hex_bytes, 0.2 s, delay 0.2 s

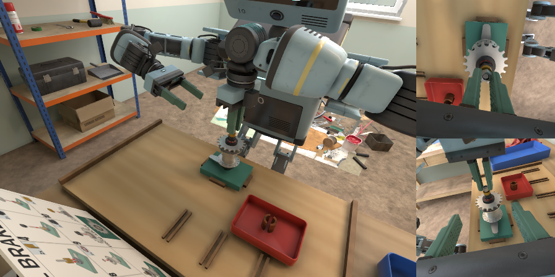R -31 276 561, 81 34 -48, -51 -1 -86, 74. L 87 313 489, 1 100 0, 67 -1 74, 14. Base. Camera 495, 4 59 81, 100 -6 0

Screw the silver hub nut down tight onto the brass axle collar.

80080080080080080054D8058038027FD807CF2FEF800800800
